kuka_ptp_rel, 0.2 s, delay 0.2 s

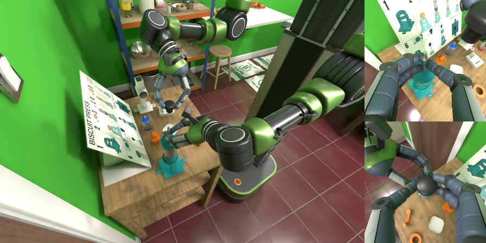R joints -2 11 94 59 -107 40, 569 -36 308, 43 56 -71, 80 -61 0, 22, tips 0 -20 144, 12 21 146, -12 18 146. L joints -2 13 72 64 -93 16, 601 11 233, 50 -66 -55, -80 -60 0, 0, tips 0 8 143, 12 -9 146, -12 -10 146. Torso joints 816. Base. Camera 743 302 662, -36 -55 -76, -85 53 1

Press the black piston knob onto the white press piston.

R: PTP_REL {A1 -0.08, A2 0.11, A3 -0.19, A4 -0.05, A5 0.08, A6 0.01}
R: GRIP(7.6)
L: PTP_REL {A1 0.32, A2 0.73, A3 -1.14, A4 -0.02, A5 -0.13, A6 -0.47}
L: GRIP(0.0)
SET_base({forward -0.3, left -0.1, turn_left -0.05})
